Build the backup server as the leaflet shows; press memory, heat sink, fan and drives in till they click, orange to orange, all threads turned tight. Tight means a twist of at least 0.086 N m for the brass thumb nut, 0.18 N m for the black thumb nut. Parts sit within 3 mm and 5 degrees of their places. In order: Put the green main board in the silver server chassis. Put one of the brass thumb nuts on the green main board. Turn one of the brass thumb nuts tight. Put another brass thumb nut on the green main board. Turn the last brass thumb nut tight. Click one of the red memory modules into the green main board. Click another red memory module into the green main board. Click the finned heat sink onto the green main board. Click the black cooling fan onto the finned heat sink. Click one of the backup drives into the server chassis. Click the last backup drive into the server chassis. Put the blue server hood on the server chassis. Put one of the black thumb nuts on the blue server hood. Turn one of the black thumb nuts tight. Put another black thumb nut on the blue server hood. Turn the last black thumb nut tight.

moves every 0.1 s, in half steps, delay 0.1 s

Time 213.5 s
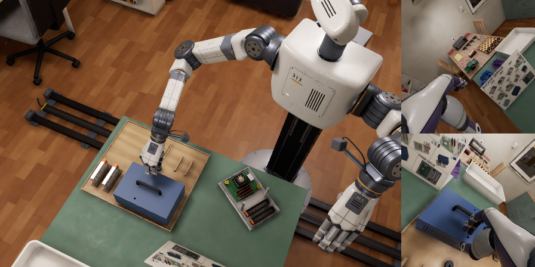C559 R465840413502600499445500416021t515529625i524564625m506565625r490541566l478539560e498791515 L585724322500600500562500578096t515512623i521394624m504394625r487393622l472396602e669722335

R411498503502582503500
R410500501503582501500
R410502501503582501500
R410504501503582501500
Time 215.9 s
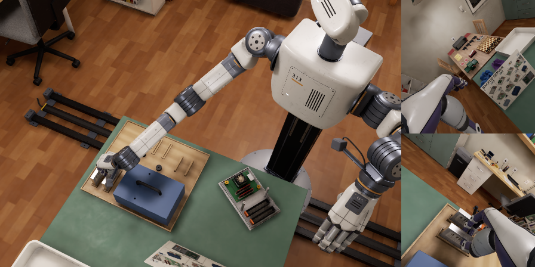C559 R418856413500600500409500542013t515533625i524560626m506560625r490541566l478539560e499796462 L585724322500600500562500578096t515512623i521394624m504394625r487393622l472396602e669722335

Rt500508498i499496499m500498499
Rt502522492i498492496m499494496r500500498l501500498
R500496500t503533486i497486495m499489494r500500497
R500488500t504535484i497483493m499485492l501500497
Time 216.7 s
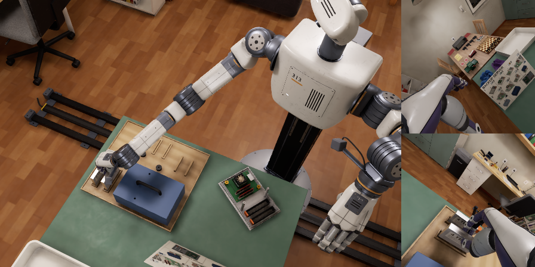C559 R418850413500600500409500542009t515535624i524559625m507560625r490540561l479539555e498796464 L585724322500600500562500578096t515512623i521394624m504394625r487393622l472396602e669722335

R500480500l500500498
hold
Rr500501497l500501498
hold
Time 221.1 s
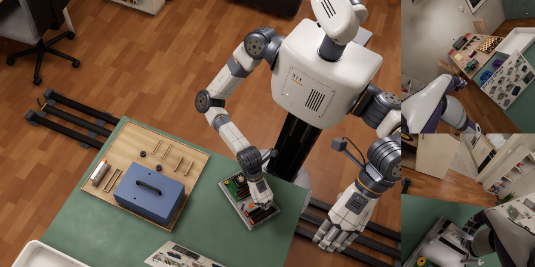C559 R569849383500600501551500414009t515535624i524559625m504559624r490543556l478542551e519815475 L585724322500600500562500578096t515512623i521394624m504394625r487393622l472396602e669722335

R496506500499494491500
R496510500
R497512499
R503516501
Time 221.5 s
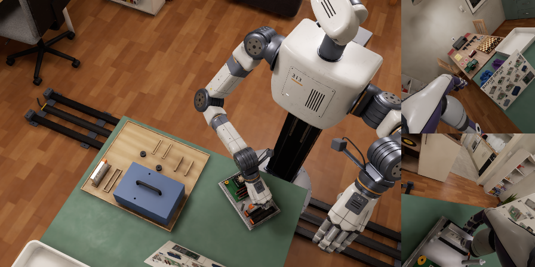C559 R569850383504600500554498416009t516535624i524559625m507559625r490543556l478542551e518815476 L585724322500600500562500578096t515512623i521394624m504394625r487393622l472396602e669722335

R501524502
R499532503
R498538504t503532484m498485492
R498542508
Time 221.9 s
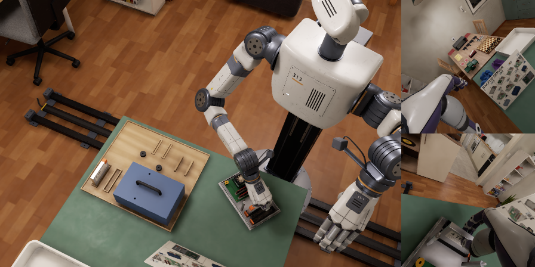C559 R569854383504600500554498416009t516536624i524560625m507560625r490543556l478542551e519816477 L585724322500600500562500578096t515512623i521394624m504394625r487393622l472396602e669722335

R499522503
R500516504
R500522504
R498522504m498486493
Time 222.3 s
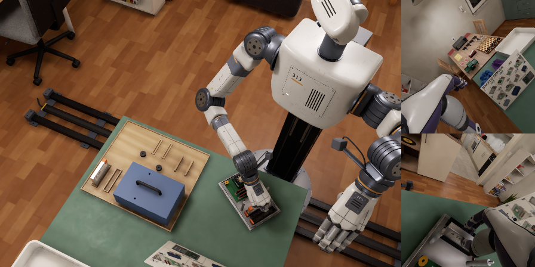C559 R569856383504600499553497416009t516536624i524560625m507559624r490543556l478542551e520816478 L586724322500600500562500578096t515512623i521394624m504394625r487393622l472396602e669722335

hold
hold
hold
hold
R499512503
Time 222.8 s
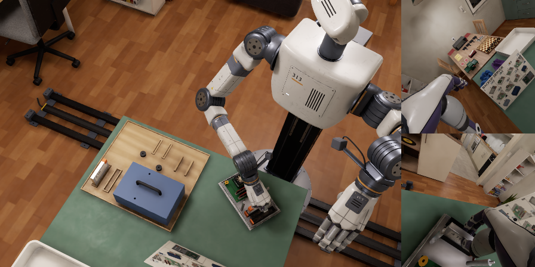C559 R569856383504600499554497416009t515536624i524559625m505559624r490543556l478542551e520816478 L586724322500600500562500578096t515512623i521394624m504394625r487393622l472396602e669722335

R498504501
R498498501
R498492501
hold
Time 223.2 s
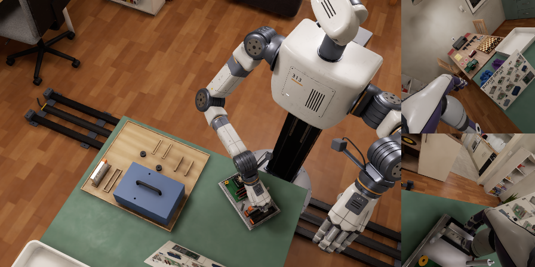C559 R569856383504600500554498416009t515536624i524560625m505560624r490543556l478542551e520816477 L585724321500600500562500578096t515512623i521394624m504394625r487393622l472396602e669722335

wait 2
R500496500t502517494i498491497m500492497
R500500500500498500500t500499500i500499500m500499500
Rt500498500i500502500m500502500
Rt500497500i500504500m500504500
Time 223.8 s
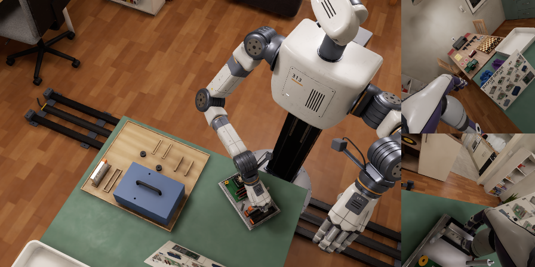C559 R569856383504600500554498416011t515534624i524561626m505560625r490543556l478542551e519816477 L585724322500600500562500578096t515512623i521394624m504394625r487393622l472396602e669722335

hold
hold
Rt500498500m500499500r500498502l500499502
R498488501m501499500r500499504l500499503
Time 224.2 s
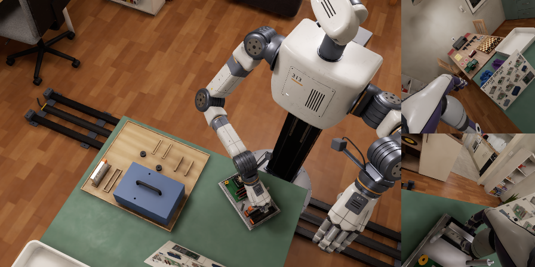C559 R569856383504600500554498416017t515532624i524564626m505564625r490543556l478542551e519816477 L585724322500600500562500578096t515512623i521394624m504394625r487393622l472396602e669722335

R497466502500502500500m501500500r500498507l501498506
R479444504500510500500l501499504
R450432511500522500500i500499500r500499504l500500503
R419436519500536500500t500498500i500501500m500501500r500499503l500500502
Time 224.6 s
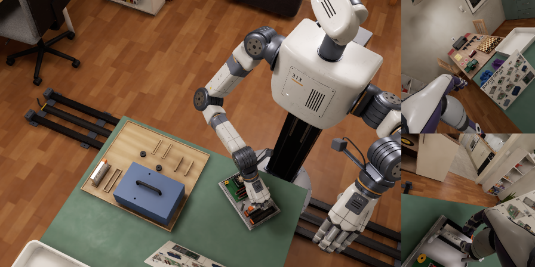C559 R564846384504600500548498412018t515531624i524564626m506563625r490541563l478540556e516814478 L585724322500600500562500578096t515512623i521394624m504394625r487393622l472396602e669722335

R399446525501546502500m500501500r500499503
R387460528501552502500r500500502
R383472528501554502500l500500501
R378480529501556502500r500500501
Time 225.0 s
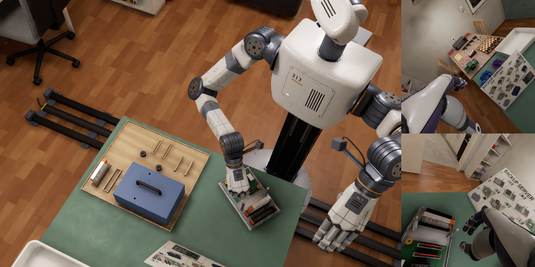C559 R541837389503600499514498401021t515529624i524565626m506564625r490540565l478540558e511811489 L585724322500600500562500578096t515512623i521394624m504394625r487393622l472396602e669722335

R378484529501556502500
R378488529501556502500
R380492528500556500500l501499501
R378496529501556502500
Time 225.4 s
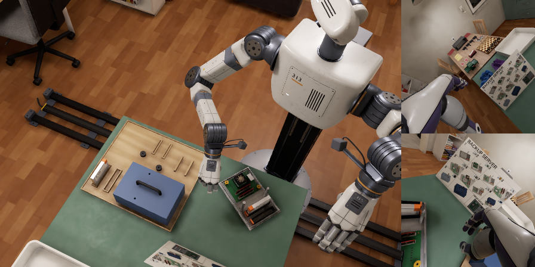C559 R516834395503600498474499403021t515529624i524565626m506564625r490540566l478540559e508808499 L585724322500600500562500578096t515512623i521394624m504394625r487393622l472396602e669722335

R376496530501556502500
R376498530501556502500
R376500530501558502500
R378504529501556502500
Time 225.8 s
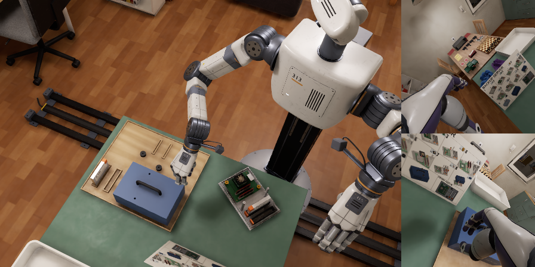C559 R491833401501600497438499421021t515529624i524565626m506564625r490540566l479539559e508806502 L585724322500600500562500578096t515512623i521394624m504394625r487393622l472396602e669722335

R377504527503556501500
R377506527503556501500
R377508527501558502500
R377510527501558502500
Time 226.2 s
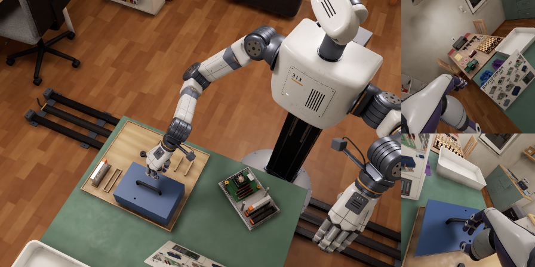C559 R468834406501600498415500448021t515529624i524565626m506564625r490540566l479539559e507806499 L585724322500600500562500578096t515512623i521394624m504394625r487393622l472396602e669722335

R377510527501556502500
R377512527503556501500
R380516528503556501500
R379518526501556502500
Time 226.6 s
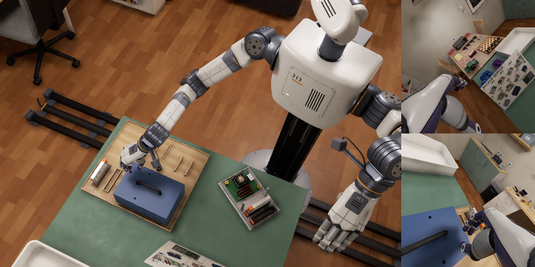C559 R439837412501600499400500491021t515529624i524565626m506564625r490540566l479539559e503805487 L585724322500600500562500578096t515512623i521394624m504394625r487393622l472396602e669722335

R380522525501554502500
R385524524501552502500
R391528523503550501500
R409532518501542502500
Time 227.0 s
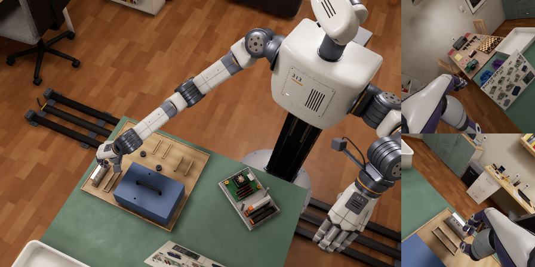C559 R415842417501600499404501529021t515529624i524565626m506564625r490540566l479539559e498797471 L585724322500600500562500578096t515512623i521394624m504394625r487393622l472396602e669722335

R437532512501528502500
R464528507501516502500
R486514500
R496504498501502502500
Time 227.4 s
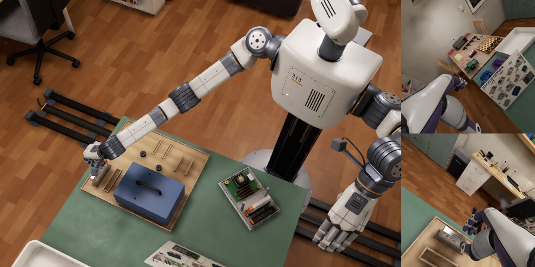C559 R406848419501600499409501542021t515529624i524565626m506564625r490540566l479539559e495790461 L585724322500600500562500578096t515512623i521394624m504394625r487393622l472396602e669722335

hold
hold
R500514500
R498526501
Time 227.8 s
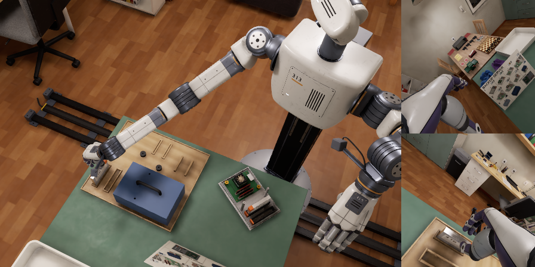C559 R406848419500600500409500542021t515529624i524565626m506564625r490540566l479539559e494789460 L585724322500600500562500578096t515512623i521394624m504394625r487393622l472396602e669722335

R497530499
R497528499
R499524498
R500518500t500504500i500494499m500496500
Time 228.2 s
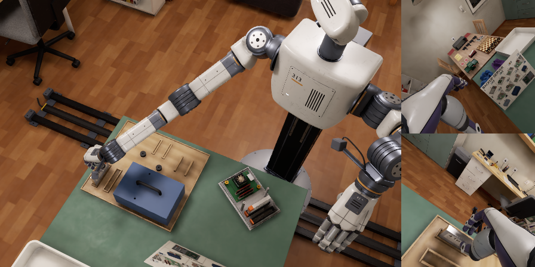C559 R406854419500600500409500542021t515529624i524565626m506564625r490540566l479539559e495787456 L585724322500600500562500578096t515512623i521394624m504394625r487393622l472396602e669722335

R500510500501498502500
Rt500504500i500495500m500496500
Rt500504500i500496500m500496500
Rt500499500i500501500m500496500
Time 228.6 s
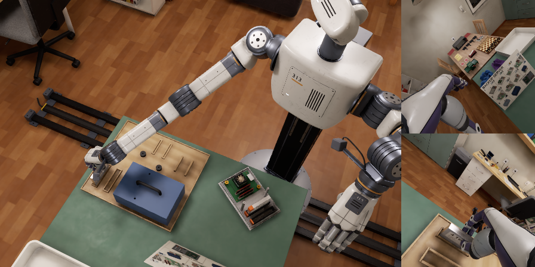C559 R406855419500600500409499541013t515532624i524560625m506560625r490540566l479539559e495787456 L585724322500600500562500578096t515512623i521394624m504394625r487393622l472396602e669722335

Rm500495500
Rt501507498i499497499m500498499
R500496500t502522493i498490497m499493496r500500497l500500498
R500488500t504533486i497484494m499488493
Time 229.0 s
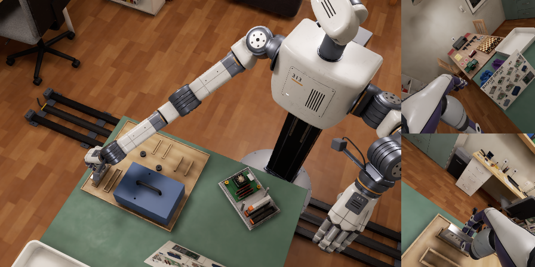C559 R406855419500600500409500541011t515533624i523559625m506559625r490540566l479539559e495787456 L585724322500600500562500578096t515512623i521394624m504394625r487393622l472396602e669722335

R500476500t504533485i497484494m499485492r500500497l501500497
R500468500i498483493r500500497
R501466502r500500497l501501498
R500468500t503530486r500500497l501501498
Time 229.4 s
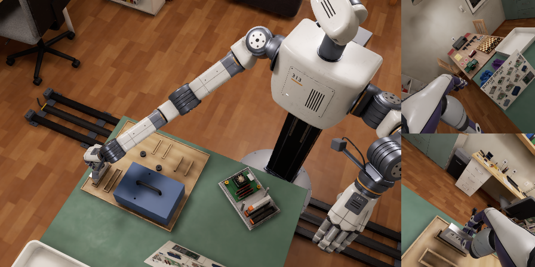C559 R406851419500600500409499542009t515535624i524559625m506559625r490540562l479539556e495788458 L585724322500600500562500578096t515512623i521394624m504394625r487393622l472396602e669722335

R500480500r500500497l500500498
R500492500499502498500l500500498
Rt504531486r500501497l500500498
R500498500500500500500
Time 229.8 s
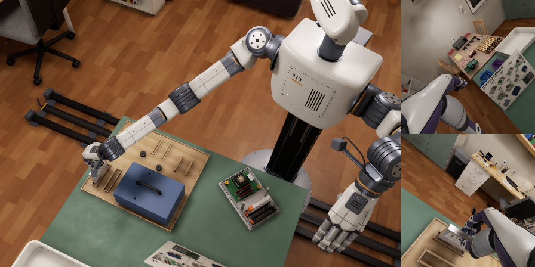C559 R406848419500600500409500542009t515534624i525558625m506559625r490540559l479540554e494789460 L585724322500600500562500578096t515512623i521394624m504394625r487393622l472396602e669722335

Rl500501498
hold
R503486498r499501499
R508464497500496500500
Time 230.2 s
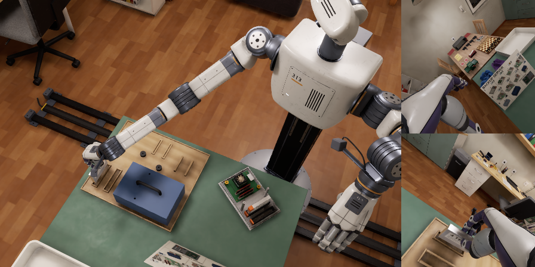C559 R406847419500600500409500542009t515534624i525558625m506559625r490541557l478541552e494789460 L585724322500600500562500578096t515512623i521394624m504394625r487393622l472396602e669722335

R524440494500488500500e499520543
R549424487500478500500r500501499l500501499
R575420480500468500500
R594426475499460498500
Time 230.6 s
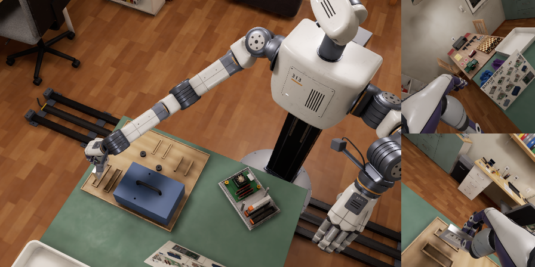C559 R415833417499600500404499529009t515534624i525558625m506559625r490542556l478542551e496795471 L585724322500600500562500578096t515512623i521394624m504394625r487393622l472396602e669722335

R606438472499454498500
R611448469501452497500
R613456468502450499500e513518546
R614464467502450499500
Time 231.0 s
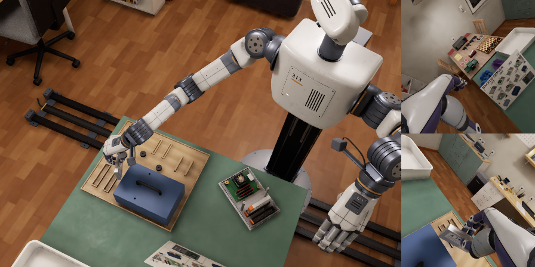C559 R437822411499600500400499496009t515534624i525558625m506559625r490542556l478542551e499801482 L585724322500600500562500578096t515512623i521394624m504394625r487393622l472396602e669722335

R617470467499448498500
R617472467499448498500
R619476466501448497500
R620480465501448497500
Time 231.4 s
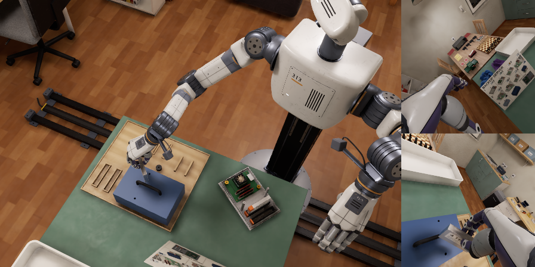C559 R461816405499600500408499461009t515534624i525558625m506559625r490542556l478542551e502804488 L585724322500600500562500578096t515512623i521394624m504394625r487393622l472396602e669722335

R620486465501446497500
R620488465499446498500e508506505
R620490465499446498500e506506498
R621494467499448498500e508508490
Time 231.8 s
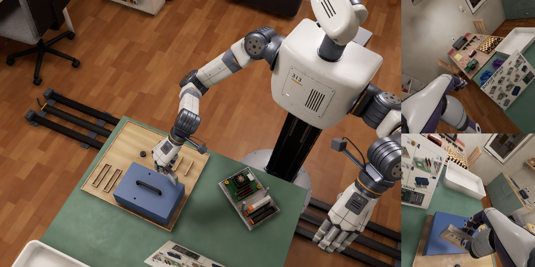C559 R483814399499600500426499433009t515534624i525558625m506559625r490542556l478542551e504805489 L585724322500600500562500578096t515512623i521394624m504394625r487393622l472396602e669722335

R622498464501446497500
R622500464500446500500t505531486i495483493r500501500
R620504465500448500500
R621508467499448498500
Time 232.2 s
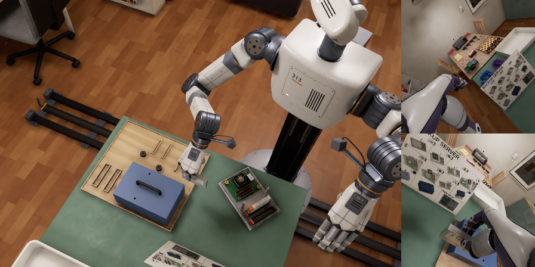C559 R507814393499600500456500410009t515534624i523558625m506558625r490543556l478542550e506807486 L585724322500600500562500578096t515512623i521394624m504394625r487393622l472396602e669722335

R619512466501448497500
R619516466499446498500
R617520467499448498500
R615526468500450500500
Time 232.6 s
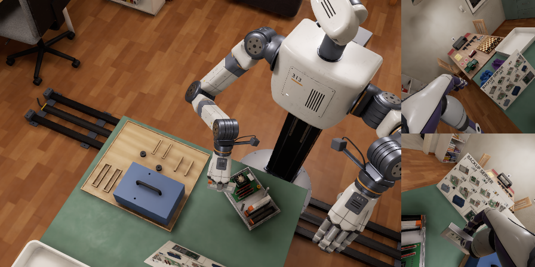C559 R535817386500600500496500400009t516534624i522559625m506558625r490543556l478542550e511810477 L585724322500600500562500578096t515512623i521394624m504394625r487393622l472396602e669722335

R614534467500450500500
R613542468499450498500
R607552471501454497500
R600564474499456498500
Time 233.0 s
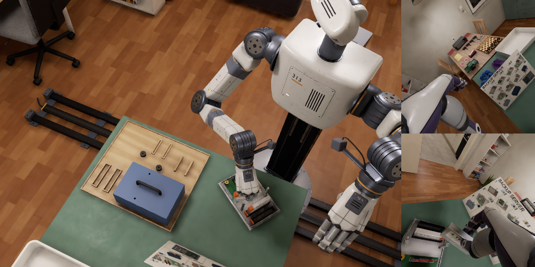C559 R558826379500600500530500405009t516534624i522559625m506558625r490543556l478542550e517813468 L585724322500600500562500578096t515512623i521394624m504394625r487393622l472396602e669722335

R585576476499462498500
R566588481500470500500
R545584488500480500500t503530486
R523570495
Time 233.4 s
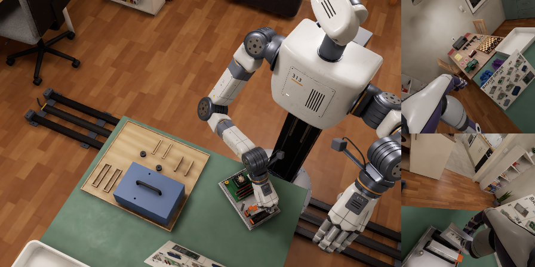C559 R572841376499600501550501413009t516534624i522559625m506558625r490543556l478542550e522815465 L585724322500600500562500578096t515512623i521394624m504394625r487393622l472396602e669722335

R508544497499498498500
R503520501
hold
hold
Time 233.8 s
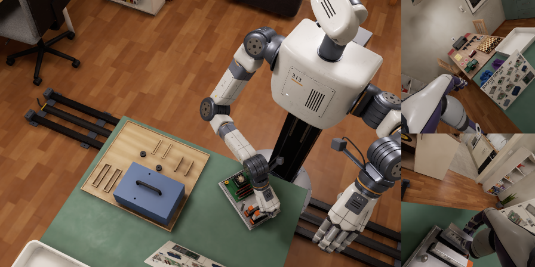C559 R574849375500600500552500415009t515534624i522559625m506558625r490543556l478542550e524817467 L585724322500600500562500578096t515512623i521394624m504394625r487393622l472396602e669722335

hold
R496502498500492496500
R495504496501486490500
R493508497
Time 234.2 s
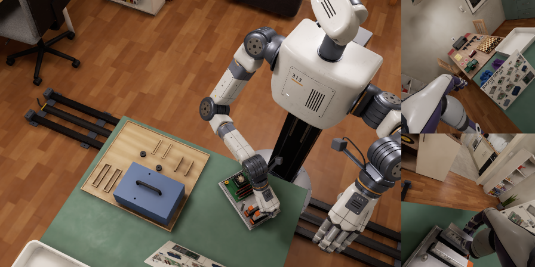C559 R574849375503600500556499417009t515534624i522559625m506558625r490543556l478542550e523816466 L585724322500600500562500578096t515512623i521394624m504394625r487393622l472396602e669722335

R497512499
R500518500t502530486i499482492
R500522500500500500500
R497526499
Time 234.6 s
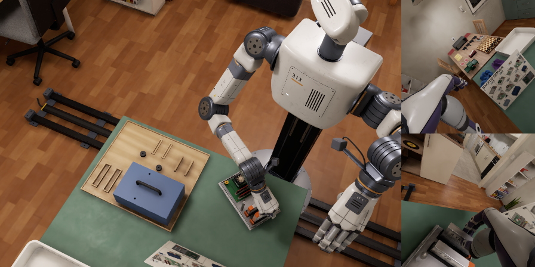C559 R574851375505600500557498418009t516534624i523559625m506558624r490543556l478542550e523816467 L586724322500600500562500578096t515512623i521394624m504394625r487393622l472396602e669722335

R492530498
R489532498
R486532497t502532485i496484493
R483536496
